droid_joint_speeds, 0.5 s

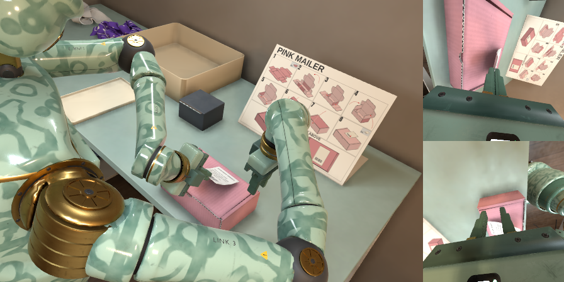R joints 78 41 -61 101 127 -127 2, 507 -195 145, -2 13 -99, -99 -12 0, 28. L joints 102 -13 -108 106 93 -128 83, 435 -88 130, 76 9 -64, 64 7 77, 0. Torso joints 276. Base. Camera 9 -545 733, 54 57 -62, 78 -62 10

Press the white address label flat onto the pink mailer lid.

[-0.08, -0.43, -0.13, -0.04, -0.29, 0.11, 0.26, 0.74, -0.13, -0.05, -0.11, -0.05, -0.11, 0.02, 0.05, 1.00, 0.001, 0.000, 0.000, 0.000]
